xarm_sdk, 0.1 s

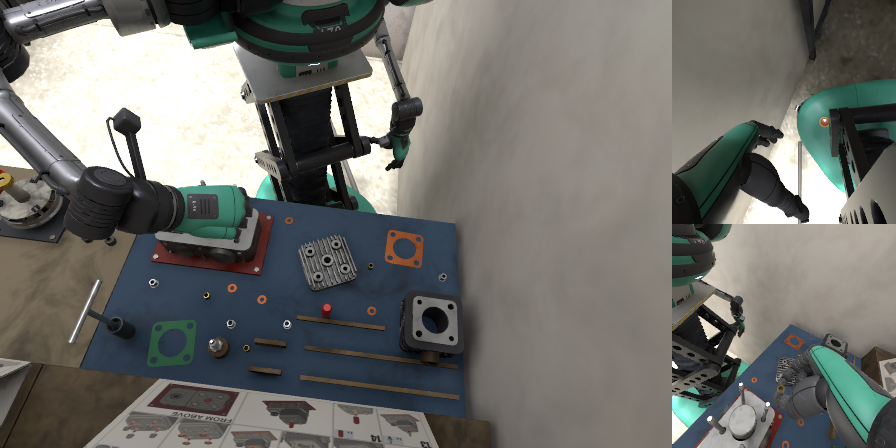R 337 -267 998, -39 13 -91, 31 95 0, 1, tips 15 35 124, 16 58 126, 6 44 71, -10 40 64, -21 39 57. L 73 212 636, -59 -27 -76, -63 -43 65, 96, tips 15 12 123, 21 -106 124, 4 -106 125, -13 -107 122, -28 -104 102. Base. Camera 683 -263 1522, -42 24 -87, 40 91 6
right.set_servo_cartesian([337.3, -267.3, 998.4, 179.7, -24.2, 161.9])
right.set_gripper_position(10)
right.move_thumb(15.1, 34.8, 124.4)
right.move_index(16.2, 58.0, 125.6)
right.move_middle(6.5, 43.7, 71.4)
right.move_ring(-9.7, 40.1, 64.0)
right.move_little(-20.9, 39.2, 57.5)
left.set_servo_cartesian([73.1, 212.4, 635.7, 139.5, 5.1, -59.7])
left.set_gripper_position(850)
left.move_thumb(15.1, 12.0, 123.1)
left.move_index(21.1, -105.7, 124.2)
left.move_middle(4.0, -106.2, 125.3)
left.move_ring(-12.6, -106.9, 121.5)
left.move_little(-28.1, -104.4, 102.2)
base.move(0.0, 0.0, 0.0)

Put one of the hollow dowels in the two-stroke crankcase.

right.set_servo_cartesian([322.4, -277.2, 995.6, 179.8, -25.1, 164.4])
right.set_gripper_position(0)
right.move_thumb(15.6, 36.6, 123.9)
right.move_index(16.3, 55.9, 125.0)
right.move_middle(6.4, 43.5, 72.1)
right.move_ring(-9.7, 40.2, 64.4)
right.move_little(-20.6, 39.2, 57.3)
left.set_servo_cartesian([73.4, 212.4, 635.6, 139.5, 5.2, -59.7])
base.move(-0.1, 0.1, 0.0)
